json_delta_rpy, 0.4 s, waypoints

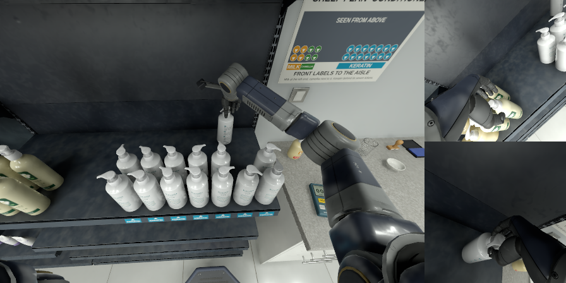R 677 -93 184, 2 0 -100, 98 -20 2, 24, tips 15 29 123, 22 69 126, 3 68 125, -12 62 121, -27 64 109. L 350 593 259, 0 -1 -100, -98 20 0, 49, tips 15 -15 124, 21 -79 126, 4 -79 125, -13 -79 121, -28 -81 110. Base. Camera 116 -1 595, 69 -4 -72, -5 -100 0

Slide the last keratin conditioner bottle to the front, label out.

{"right": {"position": {"x": -39.2, "y": -9.3, "z": 1.6}, "rotation": {"roll": 0.2, "pitch": -0.3, "yaw": 30.1}, "grip": 0.09, "thumb": {"thumb_x": 5.0, "thumb_y": 40.8, "thumb_z": -19.9}, "index": {"index_x": -2.5, "index_y": -30.0, "index_z": -11.0}, "middle": {"middle_x": 1.0, "middle_y": -16.0, "middle_z": -5.5}, "ring": {"ring_x": 0.0, "ring_y": -2.0, "ring_z": 0.0}, "little": {"little_x": 0.0, "little_y": -2.0, "little_z": 0.0}}, "left": {"position": {"x": -0.3, "y": -0.6, "z": -0.3}, "thumb": {"thumb_x": 0.1, "thumb_y": -0.1, "thumb_z": 0.0}, "index": {"index_x": -0.2, "index_y": 0.1, "index_z": -0.8}, "middle": {"middle_x": 0.0, "middle_y": -0.1, "middle_z": 0.0}, "ring": {"ring_x": -0.1, "ring_y": 0.6, "ring_z": 0.3}, "little": {"little_x": 0.0, "little_y": 0.7, "little_z": -0.1}}}
